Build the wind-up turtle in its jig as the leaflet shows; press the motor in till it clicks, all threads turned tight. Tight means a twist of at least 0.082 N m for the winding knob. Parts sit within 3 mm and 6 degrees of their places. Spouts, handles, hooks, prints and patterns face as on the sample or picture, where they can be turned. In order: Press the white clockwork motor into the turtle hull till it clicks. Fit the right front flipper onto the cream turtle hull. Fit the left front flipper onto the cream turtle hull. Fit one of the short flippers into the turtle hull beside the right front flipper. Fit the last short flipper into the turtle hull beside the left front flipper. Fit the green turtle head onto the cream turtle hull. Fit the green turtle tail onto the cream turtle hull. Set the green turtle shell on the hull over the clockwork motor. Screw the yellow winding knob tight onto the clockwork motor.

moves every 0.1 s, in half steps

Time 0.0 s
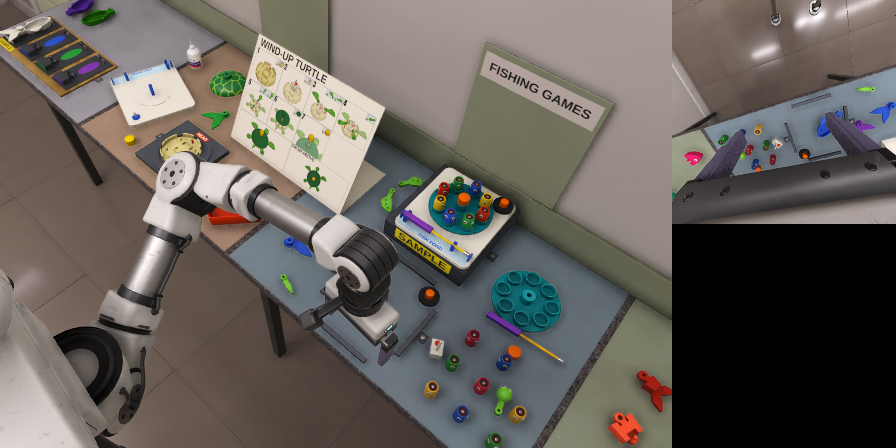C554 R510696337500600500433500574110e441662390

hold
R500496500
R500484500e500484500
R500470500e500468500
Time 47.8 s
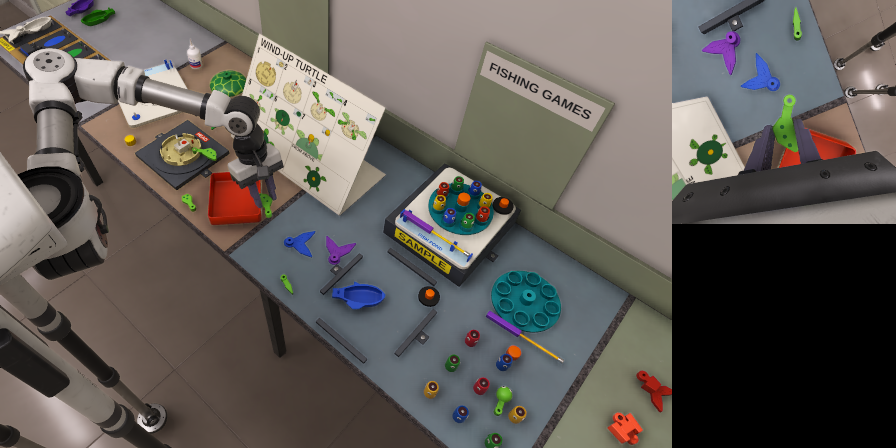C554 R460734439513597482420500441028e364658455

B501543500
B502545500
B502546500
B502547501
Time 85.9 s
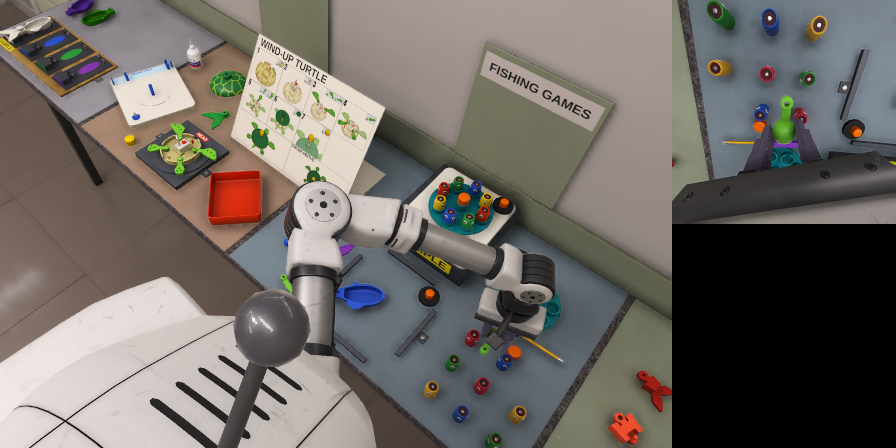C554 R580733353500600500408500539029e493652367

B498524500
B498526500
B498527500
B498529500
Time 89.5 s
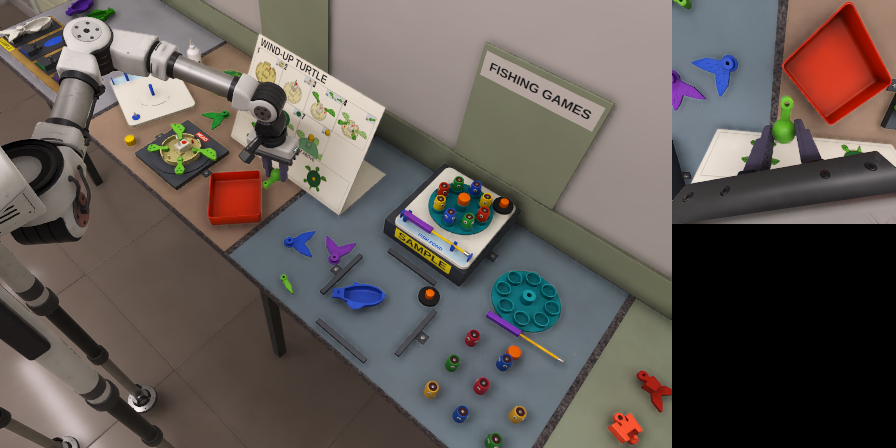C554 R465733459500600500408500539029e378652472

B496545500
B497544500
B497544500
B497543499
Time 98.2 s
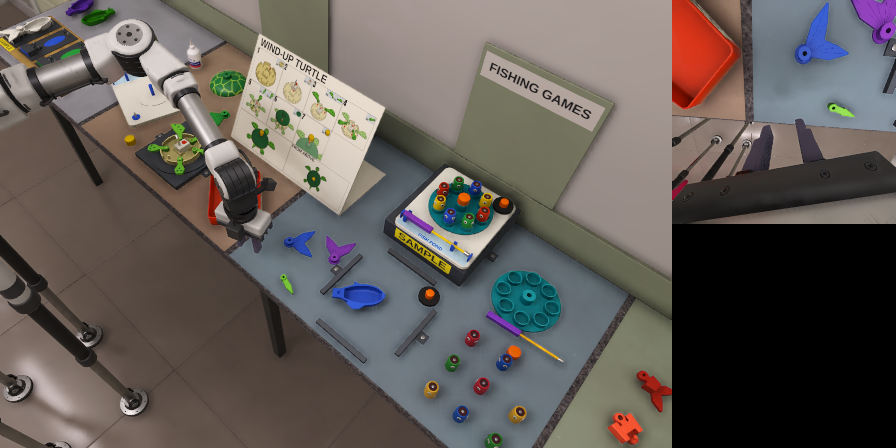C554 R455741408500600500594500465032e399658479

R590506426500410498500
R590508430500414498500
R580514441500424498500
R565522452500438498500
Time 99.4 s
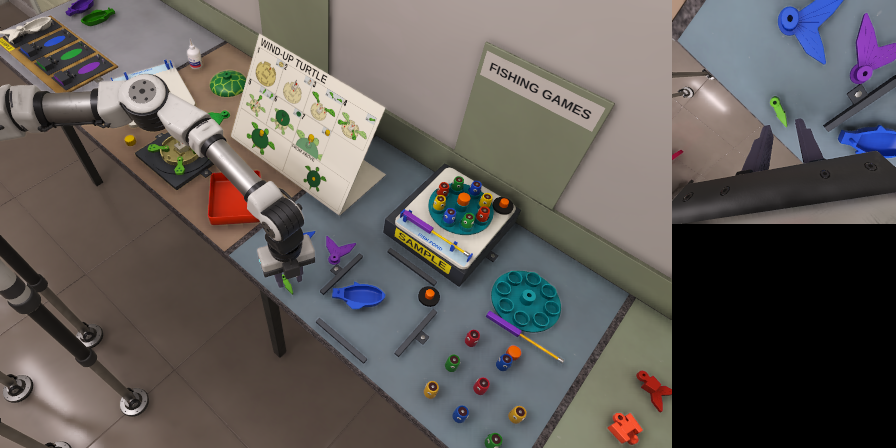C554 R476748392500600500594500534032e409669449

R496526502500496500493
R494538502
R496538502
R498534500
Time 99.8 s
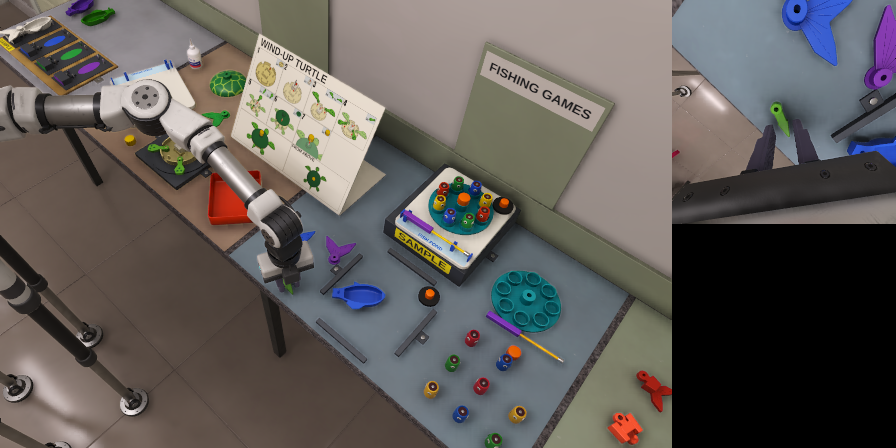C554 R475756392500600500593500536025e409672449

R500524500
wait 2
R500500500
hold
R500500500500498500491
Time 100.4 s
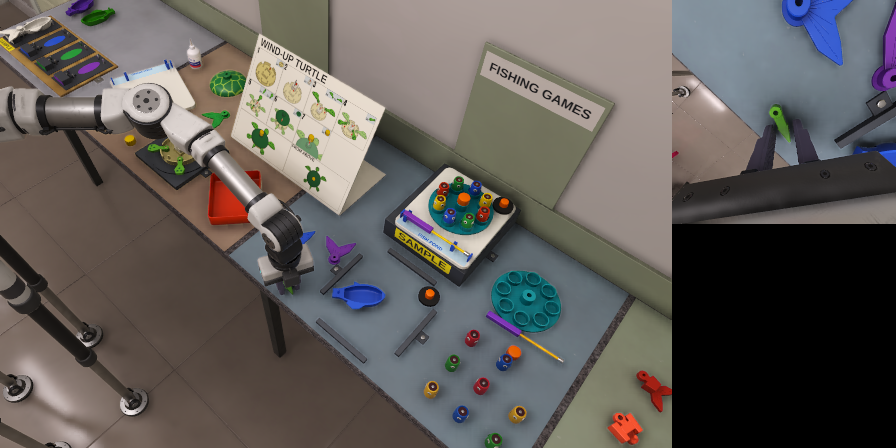C554 R475758392500600500593500536025e409674448

hold
hold
hold
R500500500500500500493
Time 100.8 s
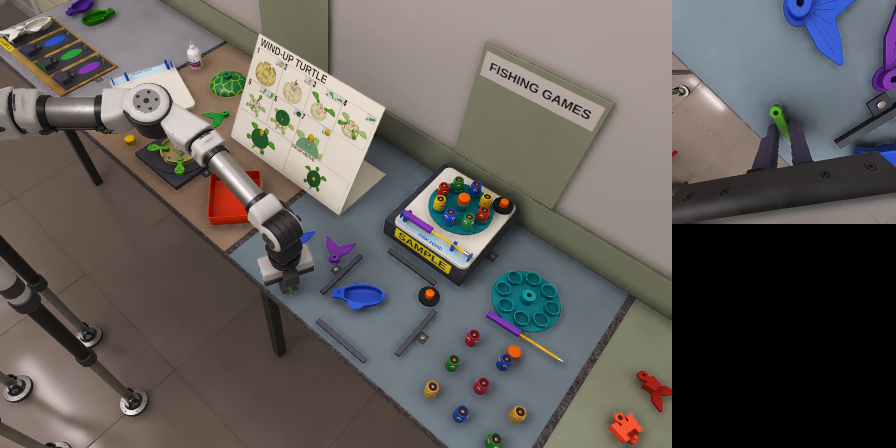C554 R475758392500600500593500536016e409674448

hold
hold
hold
R500482500500500500494
R498460502
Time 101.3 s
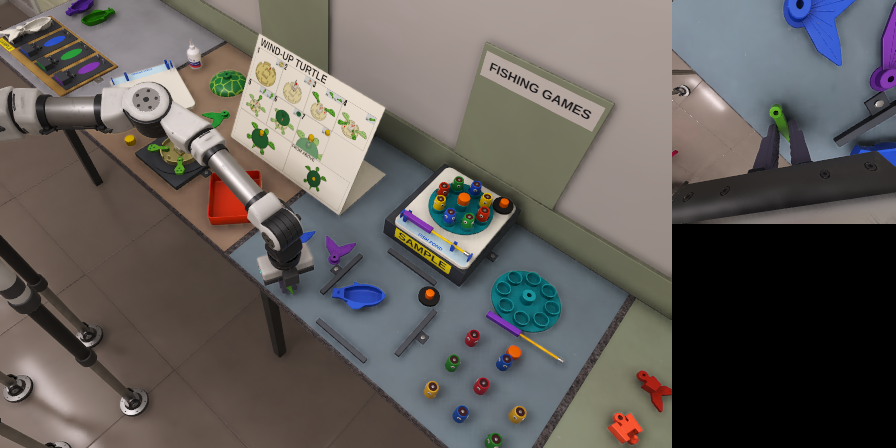C554 R475756392500600500593500536015e409673449

R491432511500504500500
R477420523500510500500
R453436549500520500500
R428464575500528500500
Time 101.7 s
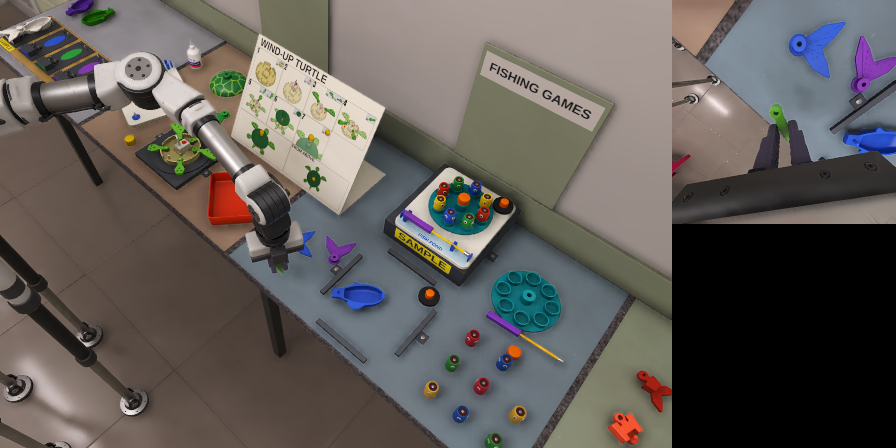C554 R468742399501600500596499527014e407663459

R413486590500532502500
R412492592500534502500
R411494590500536502500
R411494590500536502500
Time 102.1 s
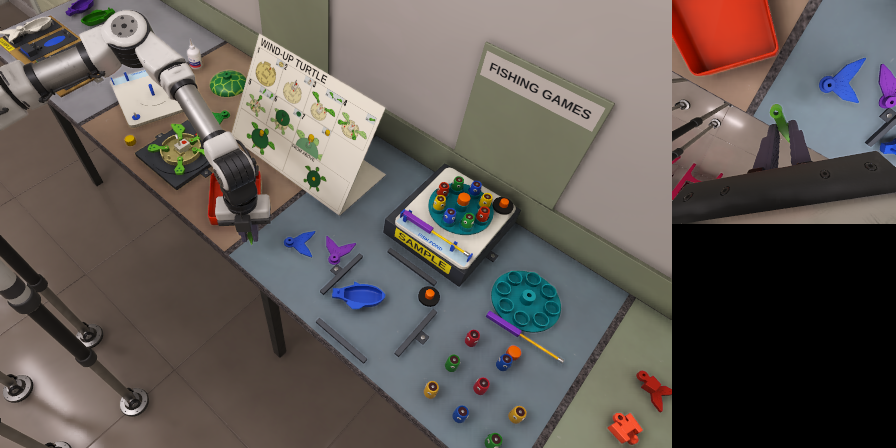C554 R450740418501600500600499503014e396655482

R410496592500534502500
R410498592500534502500
R412498592500534502500
R412500592500536502500
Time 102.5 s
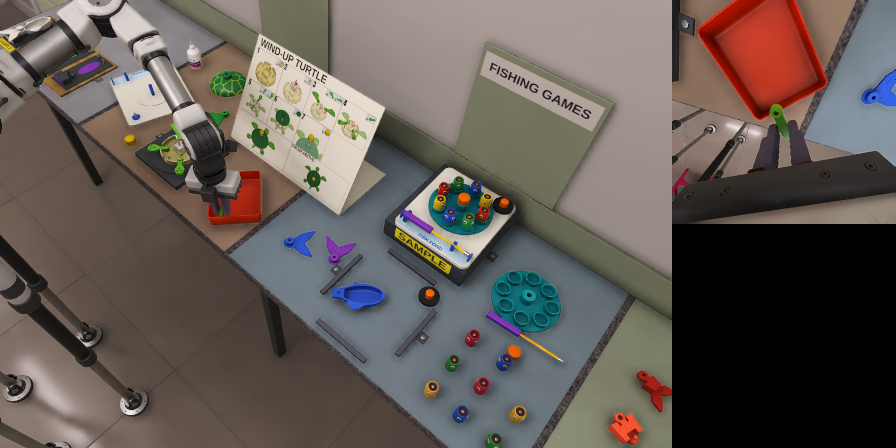C554 R432740437501600500598499479014e381650501

R412502592500536502500
R412502592500534502500
R411502590500534502500
R411504590500534500500
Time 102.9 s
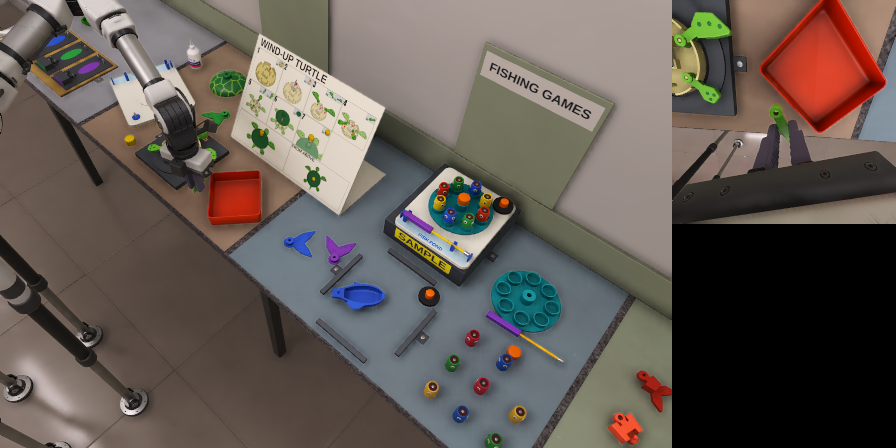C554 R414740456500600500589500455014e360646515

R412506592500534500500
R412506592500534502500
R413508590500534502500
R413510588500534502500e367514524
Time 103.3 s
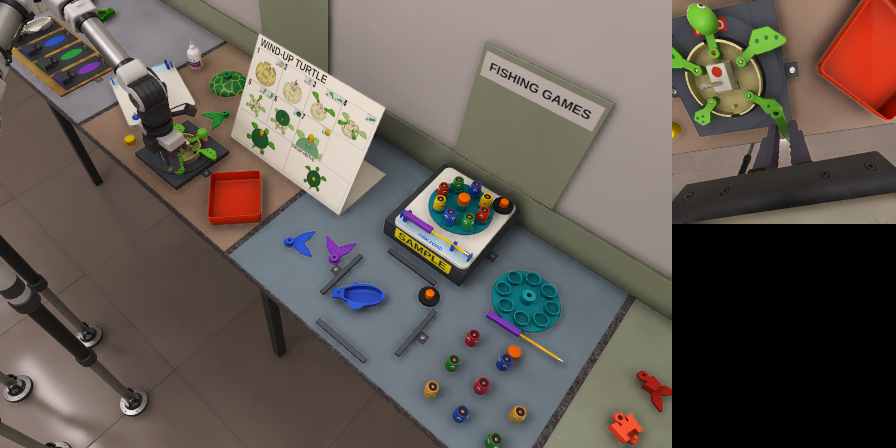C554 R396742475500600500576500435014e334643523

R423514579500530500500e371534520
R436518566500526500500e396530510
R460524541502516500500e444518503
R483528519e482514503
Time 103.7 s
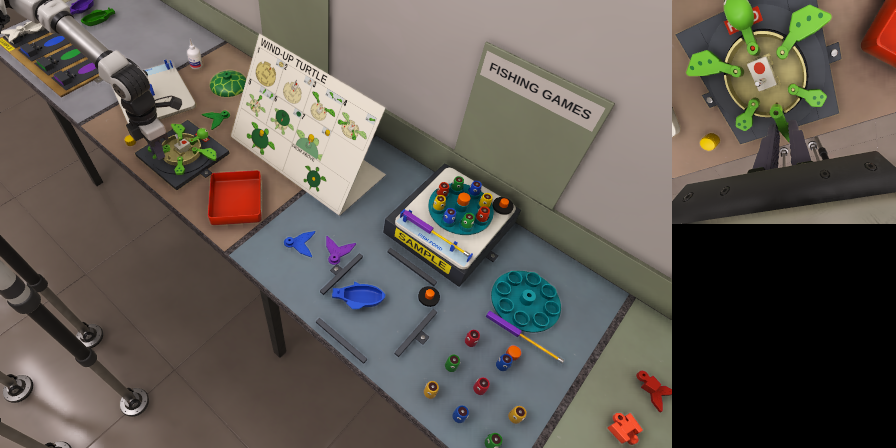C554 R385746486501600500565500424014e313649526

R496522504500502500500
hold
hold
hold
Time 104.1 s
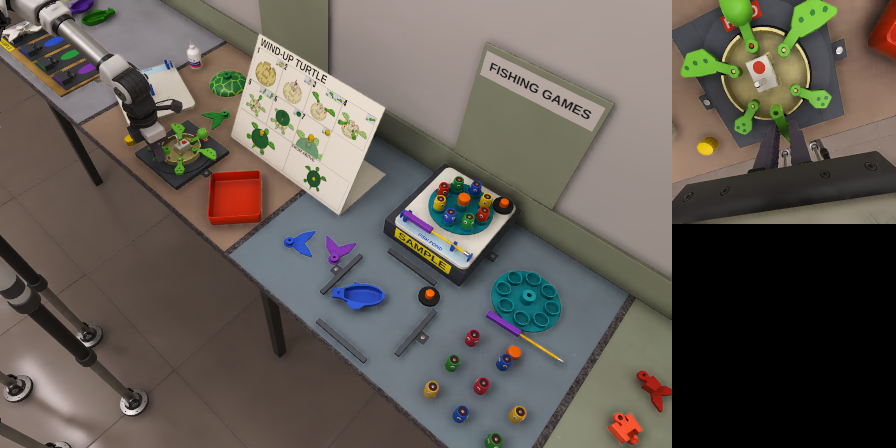C554 R385748486501600500565499424014e313650526

R498510498
R496518496500502500500
R498522498
R500520500
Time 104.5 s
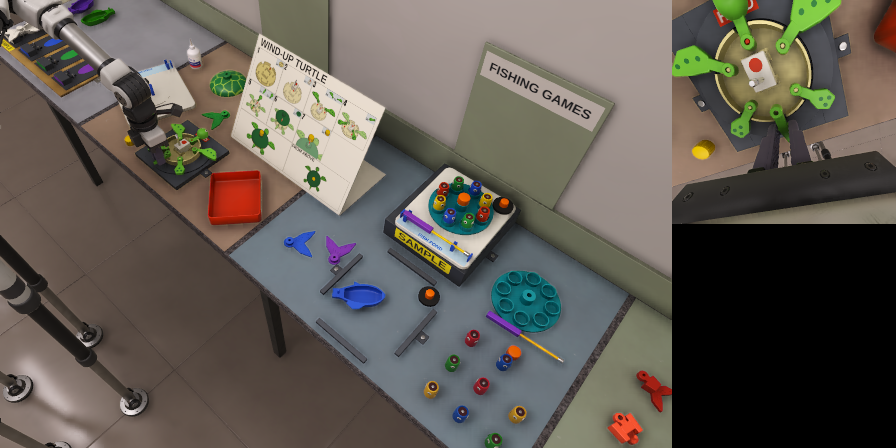C554 R384751486501600500564500423014e313652526

R500518500
R500516500
R500510500
hold
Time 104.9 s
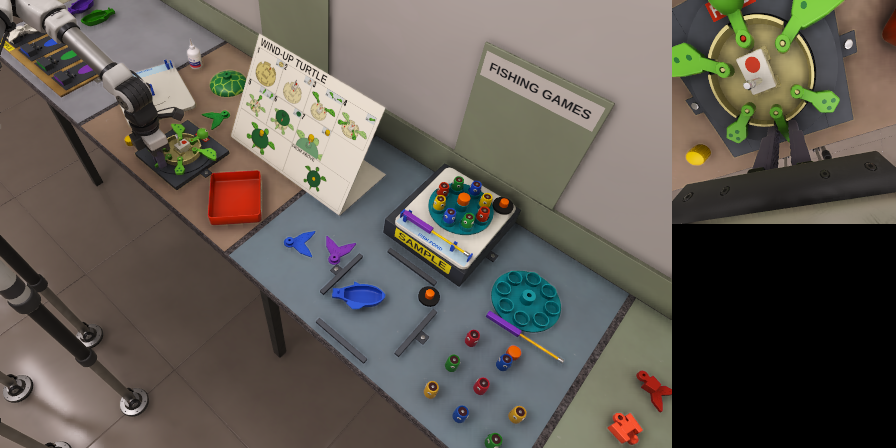C554 R384754486501600500564500423015e314654527

hold
R500500500500500502510
R500500500500500502509
hold
hold
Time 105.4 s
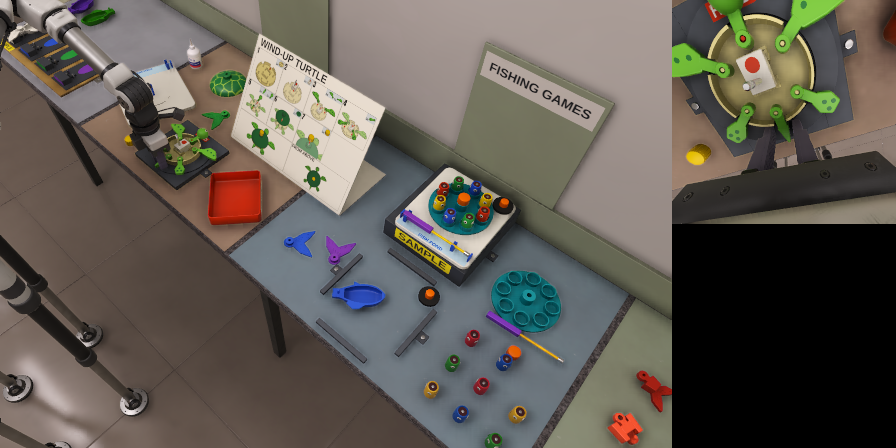C554 R384754486500600500564500423024e315654527

hold
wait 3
R500482500
R500460506500500500504
R500444530
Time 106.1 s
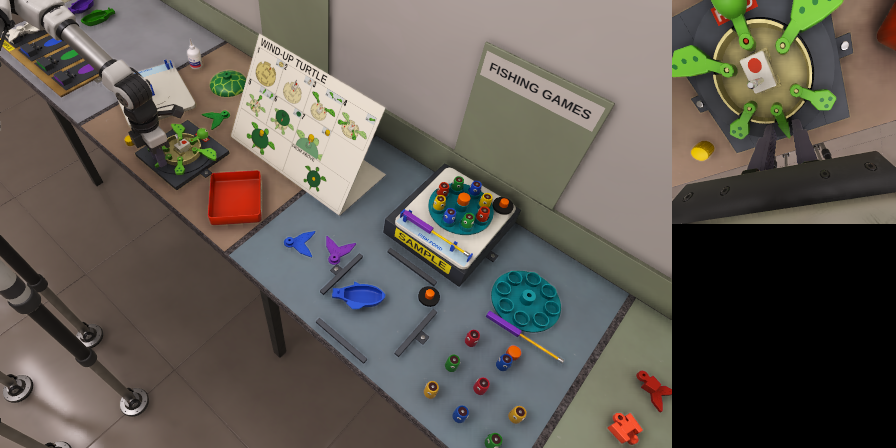C554 R384750487500600500564500423023e313651526

R500442560500500500510
R500458594500498500500
R503476616500492500506
R510490628500480500500
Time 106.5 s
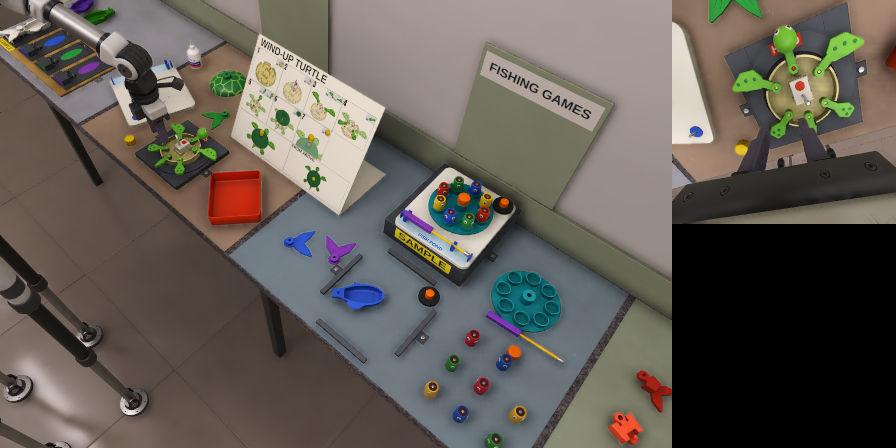C554 R385741504500600500566500425039e304646524

R516494627500468500505
R522496625500454500500
R532496624502442500500
R542498622502436500500
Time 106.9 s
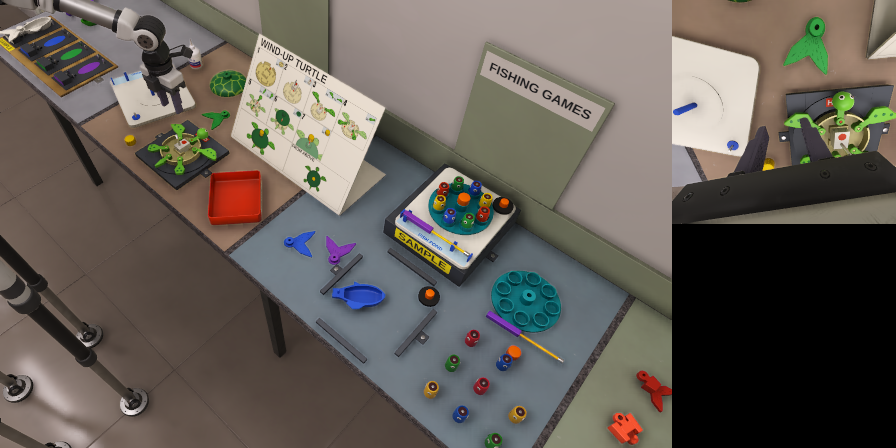C554 R389740526500600499582500443044e305649525

R549502617502434500500
R559504613502434500500
R567506608502434500503
R575508604502436500500
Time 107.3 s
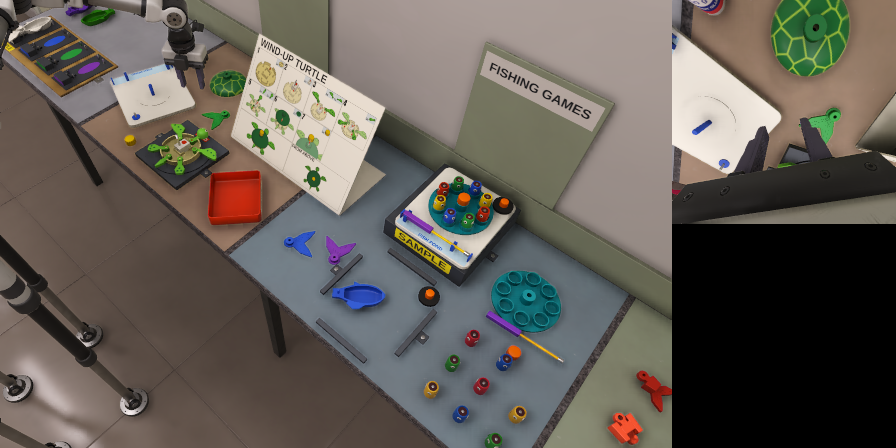C554 R401740553500600499600500492044e319654527

R578510597502438500500
R575510585502444500500
R566510570502454500500
R547510547502468500500
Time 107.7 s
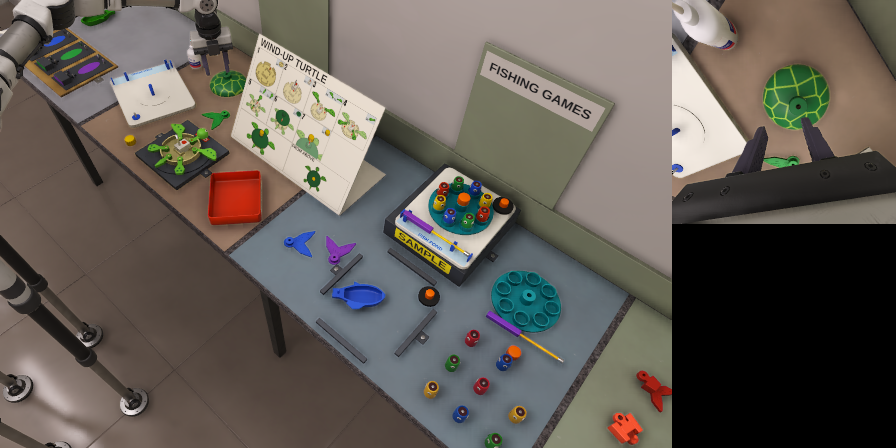C554 R416742571500600499595500531047e340663526

R528512528502480500500
R513508513
R506504504
R502500500502500500500
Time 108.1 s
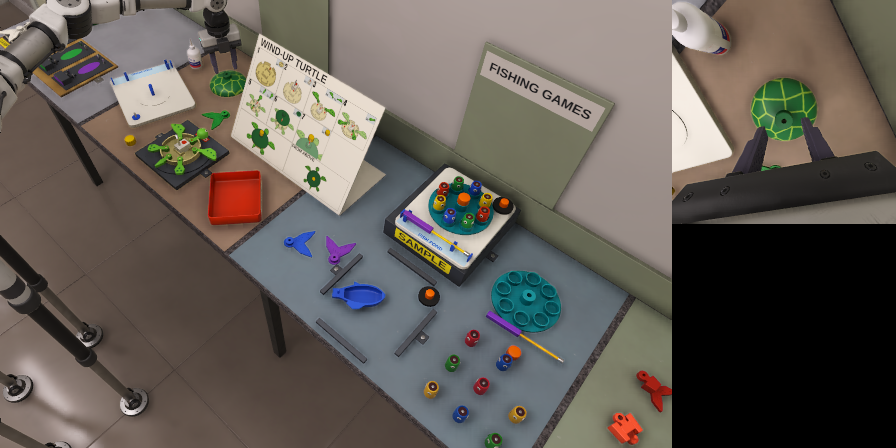C554 R420743575500600499592500540047e347667524

hold
hold
R500514502500500500492
R500528504
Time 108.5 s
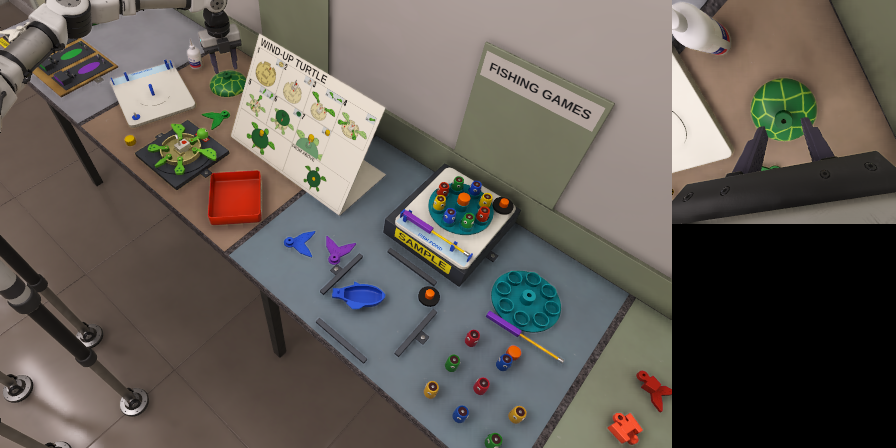C554 R420744575500600500592500540047e347667524

R500534502
R498526502
R498516500
hold
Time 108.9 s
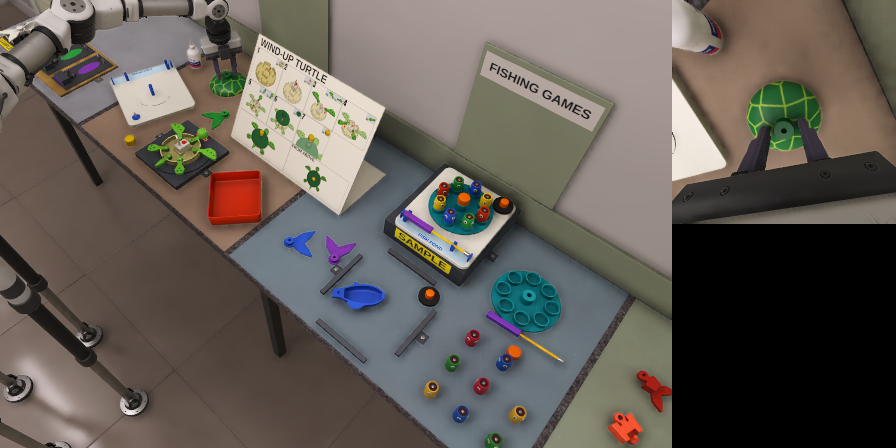C554 R420750575500600500592500540039e348670524

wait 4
R500500500500500500494
hold
hold
hold
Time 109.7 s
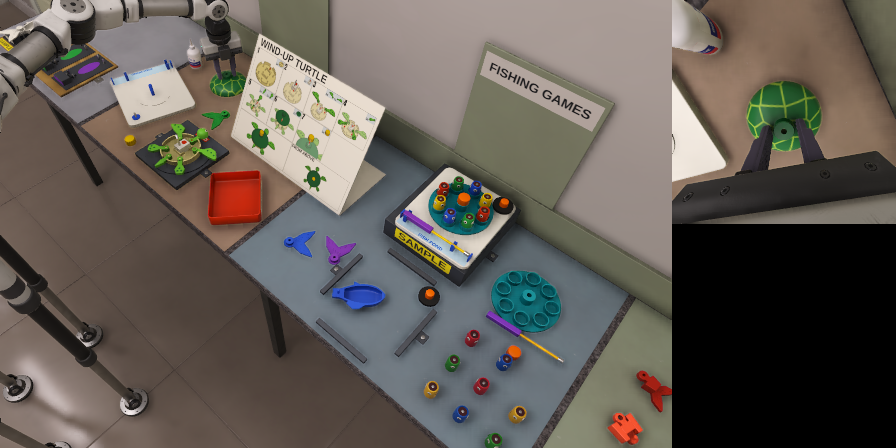C554 R420750575500600500592500540033e348670524

R500500500500500500494
hold
R500500500500500500494
hold
R500500500500500500494
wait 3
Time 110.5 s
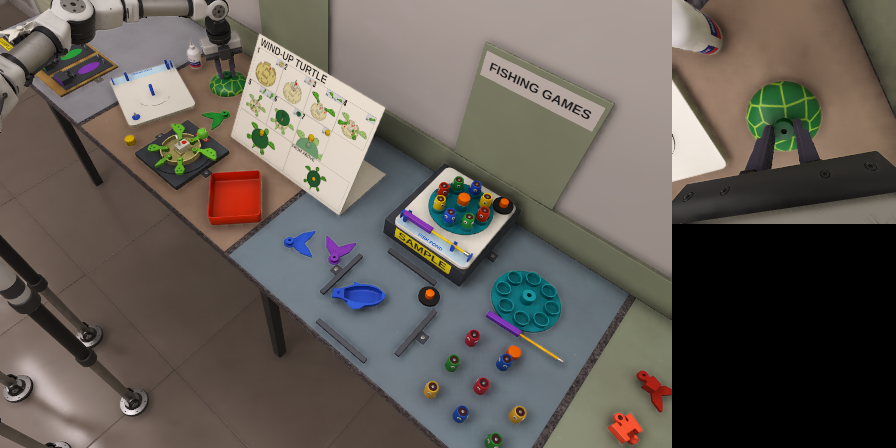C554 R420750575500600500592500540027e348670524

R500480500
R500456498
R497428486
R490416469
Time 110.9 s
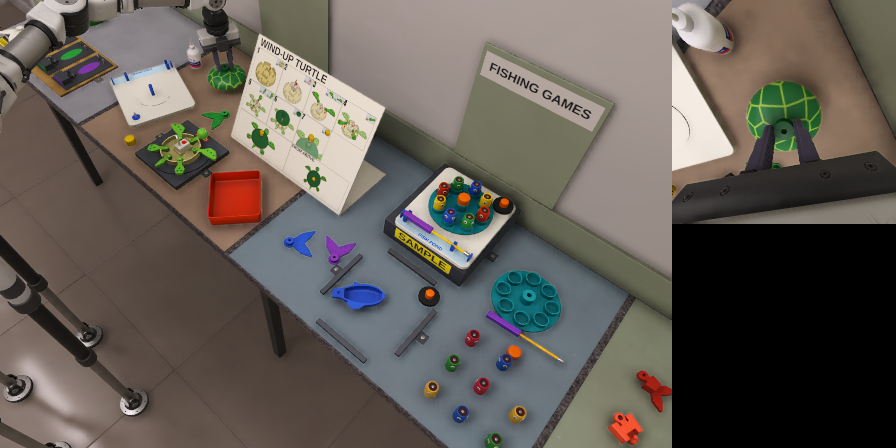C554 R419740574500600500592500540027e346665524

R480428433
R470454400
R464472380
R462480376
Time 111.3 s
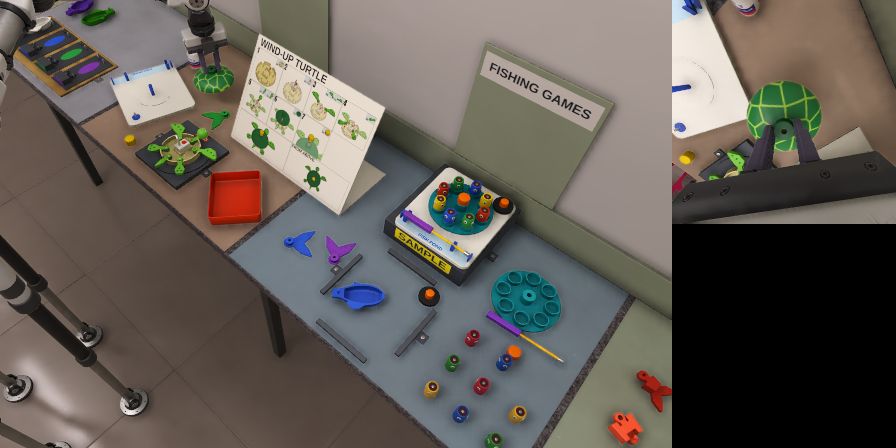C554 R413730553500600501592499540027e331651526

R462484374
R462486374e445462491
R462490374e448486497
R462492374e454498499
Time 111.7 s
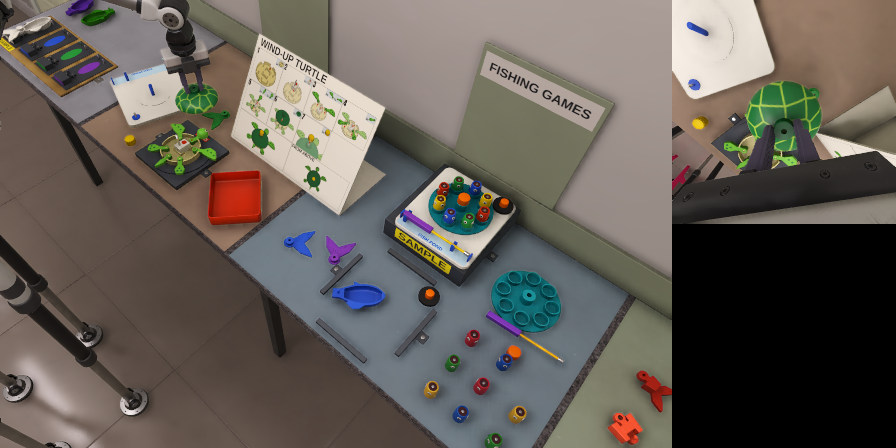C554 R405727528500600501592500540027e319643524

R464496374e460512502
R464500378e472508502
R469514392e486504501
R475526413e502500500
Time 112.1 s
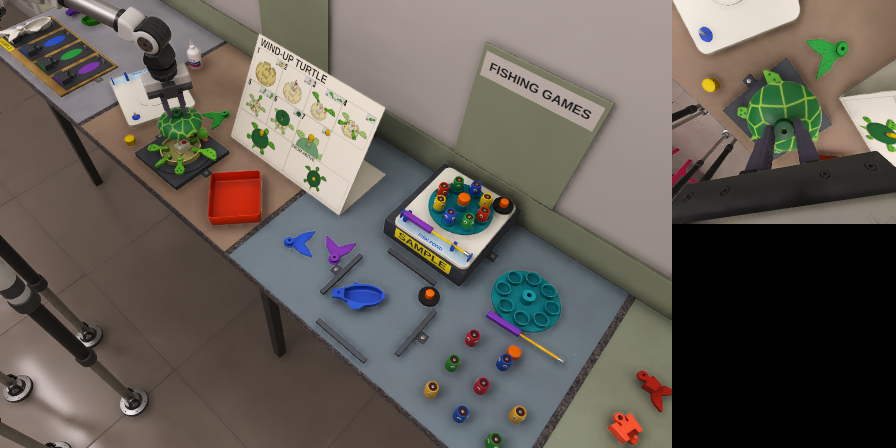C554 R397729504500600500592500540027e313643524

R485536447e506512504
R495536478
R500524494
hold
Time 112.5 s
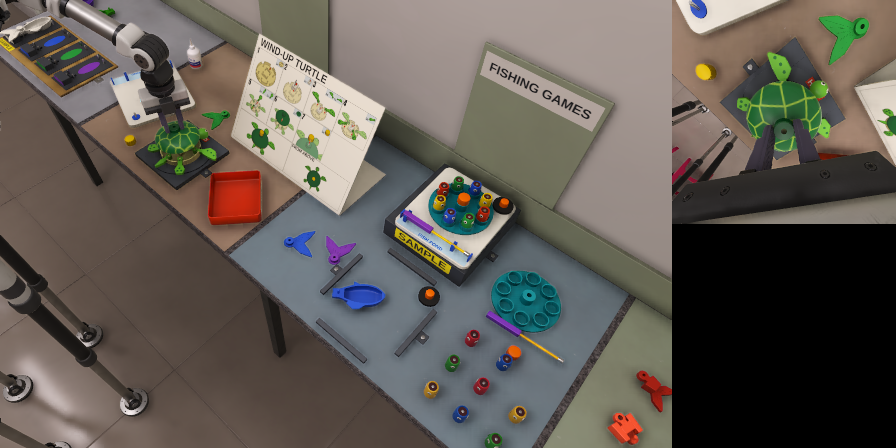C554 R396734500500600500592500540027e314646525

R500500500
hold
R500502500
R502510496
R502520494
R502524494
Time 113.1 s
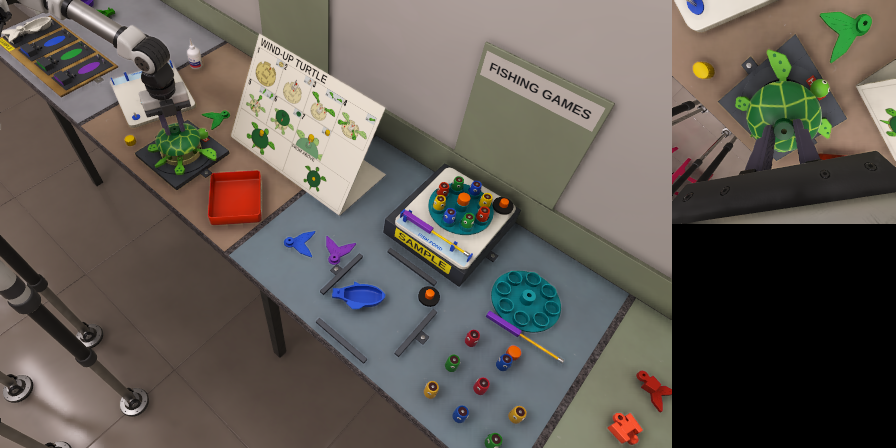C554 R396737499500600500592500540027e315647525

R502520498
R500518500
R500520500
R500520500
